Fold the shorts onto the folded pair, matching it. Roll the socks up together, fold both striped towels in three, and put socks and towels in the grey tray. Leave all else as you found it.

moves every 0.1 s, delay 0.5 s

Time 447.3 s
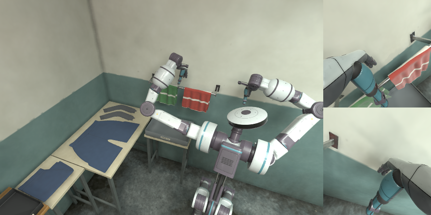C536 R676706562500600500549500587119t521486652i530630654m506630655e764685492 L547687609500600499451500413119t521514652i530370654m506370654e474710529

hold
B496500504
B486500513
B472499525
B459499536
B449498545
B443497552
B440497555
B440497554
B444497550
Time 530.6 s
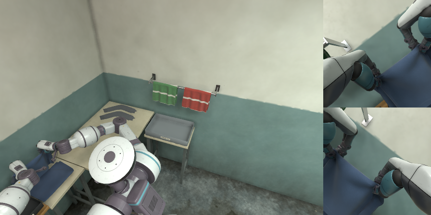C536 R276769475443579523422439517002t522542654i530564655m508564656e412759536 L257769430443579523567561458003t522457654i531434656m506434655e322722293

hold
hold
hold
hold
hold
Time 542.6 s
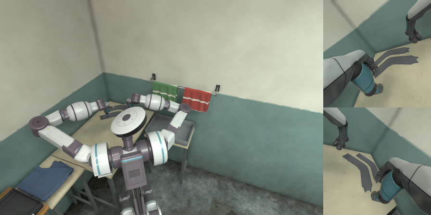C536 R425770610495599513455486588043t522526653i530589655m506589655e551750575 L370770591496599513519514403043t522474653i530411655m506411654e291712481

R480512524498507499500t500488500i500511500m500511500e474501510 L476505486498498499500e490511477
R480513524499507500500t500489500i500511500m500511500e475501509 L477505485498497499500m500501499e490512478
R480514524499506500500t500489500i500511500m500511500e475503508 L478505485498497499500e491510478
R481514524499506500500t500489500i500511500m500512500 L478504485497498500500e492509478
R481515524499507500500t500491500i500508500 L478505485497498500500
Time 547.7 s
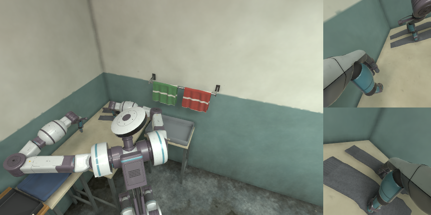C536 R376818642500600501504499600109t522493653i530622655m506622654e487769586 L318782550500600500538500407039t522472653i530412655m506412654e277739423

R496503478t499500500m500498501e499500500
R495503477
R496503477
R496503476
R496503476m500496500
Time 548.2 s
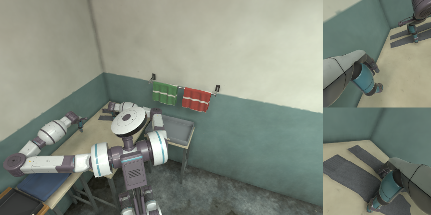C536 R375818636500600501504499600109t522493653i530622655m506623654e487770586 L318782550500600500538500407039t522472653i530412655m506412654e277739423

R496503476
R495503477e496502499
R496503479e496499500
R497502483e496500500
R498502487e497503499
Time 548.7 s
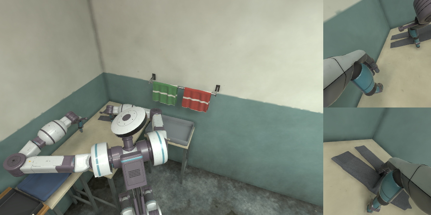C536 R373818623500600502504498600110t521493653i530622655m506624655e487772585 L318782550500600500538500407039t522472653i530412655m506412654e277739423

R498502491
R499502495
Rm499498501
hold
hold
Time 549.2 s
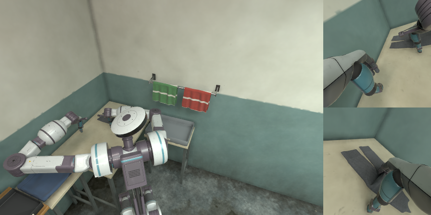C536 R371818613500600501504499600109t521493653i530622655m506622654e485772585 L318782550500600500538500407039t522472653i530412655m506412654e277739423

R501499500t500503500i500497500m500496500
R501495500t500507500i500493500m500493500
R501489500499499500500t500510500i500491500m500490500
R501483500500498500500t500511500i500490500m500489500
R501480501500496500500t500511500i500490500m500489500
R502481502500493500500t500511500i500489500m500489500
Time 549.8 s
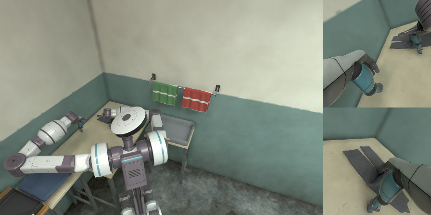C536 R371818612500600501504499600108t521494653i530622655m505621655e485772585 L318783550500600500538500407039t522472653i530412655m506412654e277739423

R504483502500490500500t500510500i500489500m500489500e513488503
R506486502499488500500t500510500i500489500m500489500e517489503
R509487502499488500500t500509500i500490500m500495500e520493502
R511488502500488501500t500507500i500495500m500495500e522493502
R513488502500488501500t500502500i500497500e525494501
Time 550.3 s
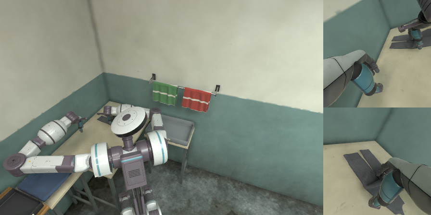C536 R371810612500600500499500600080t521508653i530608655m505607655e486769586 L318782550500600500538500407039t522472653i530412655m506412654e277739423

R514489502500487500500t500502500
R516490502500487500500t500505499i500494499m500497499
R519492502499488500500t500501500i500499500m500499500
R521493503499488501500t500501500
R522494502499488501500t500499500i500503500
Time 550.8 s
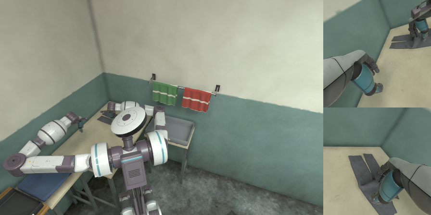C536 R375803613500600500477500597054t521521653i530594655m505595655e495764587 L318783550500600500538500407039t522472653i530412655m506412654e277739423

R524495502500488500500e532497496
R524496503500488500500e532496495
R522497503499490500500
R519498502499492500500
R514500502499494500500
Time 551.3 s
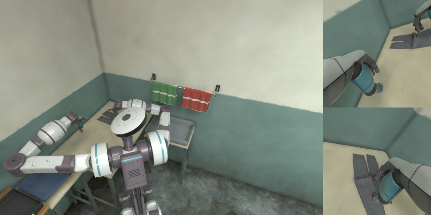C536 R387798614500600500453500588050t521523653i530592655m506593655e513763586 L318783550500600500538500407039t522472653i530412655m506412654e277739422

R509501501499496500500
R505500501500498500500
hold
hold
hold
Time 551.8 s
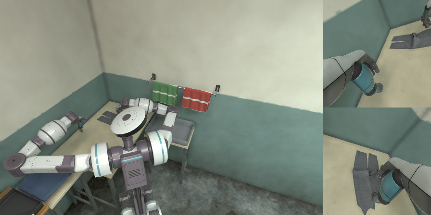C536 R398796615500600500438500578050t521523653i530593654m506593655e527762583 L318782550500600500538500407039t522472653i530412655m506412654e277739423

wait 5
L499500500
L498500499500499500500
hold
L499499499
L498499499
L498499499500499500500
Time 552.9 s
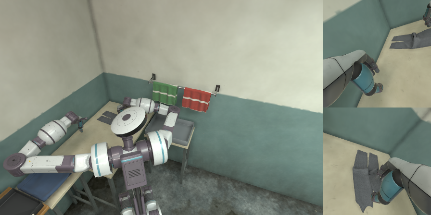C536 R399796616500600500437500577050t521523653i530593654m506593655e529762583 L318782550500600500538500407039t522472653i530412655m506412654e277739423

L498500498
L497500498
L497500498500499500500
L497499498
L497499498500499501500e501497496
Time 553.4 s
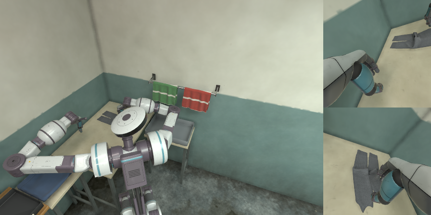C536 R399796616500600500437500577050t521523653i530593654m506593655e529762583 L317782550500600500539500408039t522472653i530412655m506412654e277739422

L496499498e501496496
L496499498500499500500e501497496
L496500498500498500500
L496500497500498500500
L496501497
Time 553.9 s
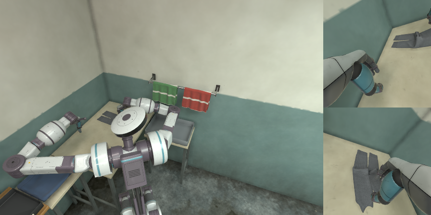C536 R399796616500600500437500577050t521523653i530593654m506593655e529762583 L315782549500600500540500409039t522472653i530412655m506412654e277740420

L496500497500499500500
L496500497500498500500e501499495
L495500497500498500500e501498495
L495499497500498500500e501499495
L496500497e500501494
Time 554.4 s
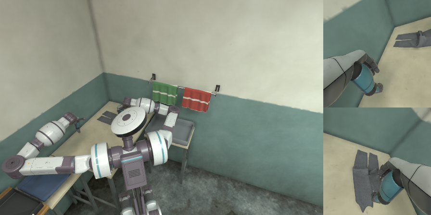C536 R399796616500600500437500577050t521523653i530593654m506593655e529763583 L313782547499600500543500410039t522472653i530412655m506412654e278739419

L496500497500499500500e501500495
L495500497500498500500e500502495
L496500497500498499500e501502496
L496501497500498499500e501501495
L496500497e501501495
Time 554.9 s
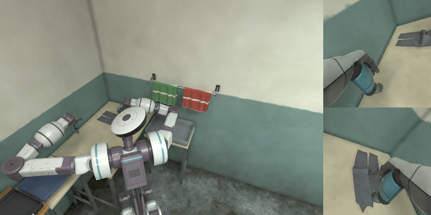C536 R399796616500600500437500577050t521523653i530593654m506593655e529763583 L311782546500600500546500411039t522472653i530412655m506412654e278740416

L496501497500498500500e500503496
L496501497e501503496
L496502497500499499500e501504496
L497500498501498499500e501504496
L497501497500498499500e501503497
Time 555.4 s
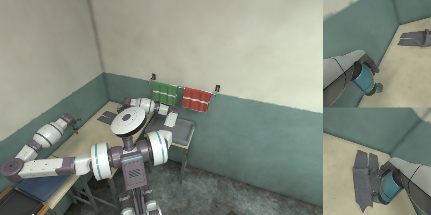C536 R399796616500600500437500577050t521523653i530593654m506593655e529763583 L308782544501600500548500412039t522472653i530412655m506412654e279741413

L498501498500499499500e501504497
L498501499500499499500e500504497
L498502499500498499500e500503498
L498502498e501504498
Re500499501 L499502498501499499500e500505498
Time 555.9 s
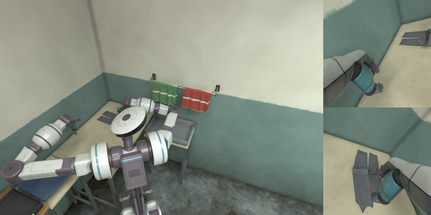C536 R399796616500600500437500577050t521523653i530593654m506593655e529762583 L307783543503600501551499414039t522472653i530412655m506412654e279743411

L499502499501499499500e501504499
L499500500501499499500e500504499
L500500500501499498500
L501504500
L501503501500499499500
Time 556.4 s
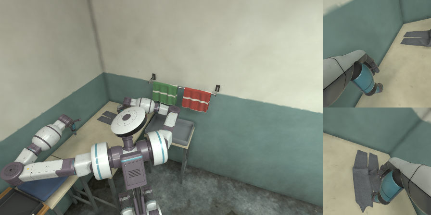C536 R399796616500600500437500577050t521523653i530593654m506593655e529762583 L306784542504600501553499415039t522472653i530412655m506412654e279745410

R500500500e501500500 L501501501500499499500e500497501
Re500501500 L502501501e499506502
Re500501501 L502502502500500499500e499507503
L502502502500500499500e499505504
L503502503500500499500e498504504
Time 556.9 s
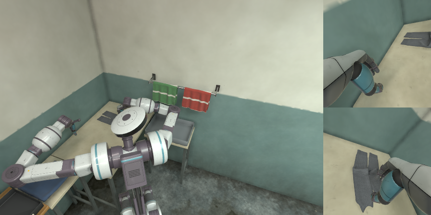C536 R399796616500600500437500577050t521523653i530593654m506593655e529762583 L306785542507600503554499416039t522472653i530412655m506412654e279749410

L503501503500500499500e499505505
L504502503e498505505
L504501503500500499500
L504500504501500499500
L504501504e498502503
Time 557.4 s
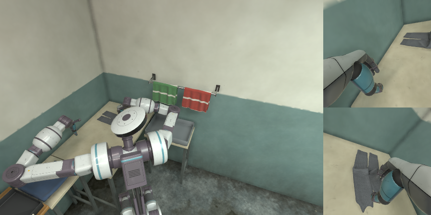C536 R399796616500600500437500577050t521523653i530593654m506593655e529762583 L307785543509600503554498416039t522472653i530412655m506412654e279750411

L504501504500501499500e499500504
L505500504e499502506
L505501504e498502505
L505500504e499502507
L505499505500501500500e498500505
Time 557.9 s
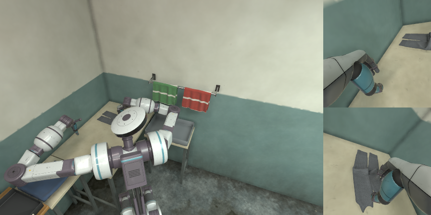C536 R399796616500600500437500577050t521523653i530593654m506593655e529762583 L310786545510599503554497416039t522472653i530412655m506412654e278753414

L505500504e499500506
L505499504e498500504
L505499504500501500500e499498506
L505499505e498499505
L505499505500501500500e499500507
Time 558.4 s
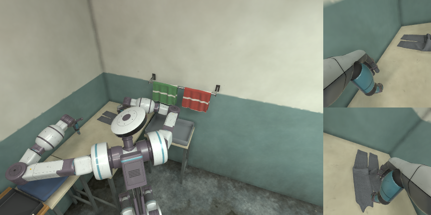C536 R399796616500600500437500577050t521523653i530593654m506593655e529762583 L312786547511599503553497415039t522472653i530412655m506412654e278753417

L504498504e499498506
L504498504500501500500e499496505
L504498503e499496504
L504498503500501501500e500497507
L504498504e499497506
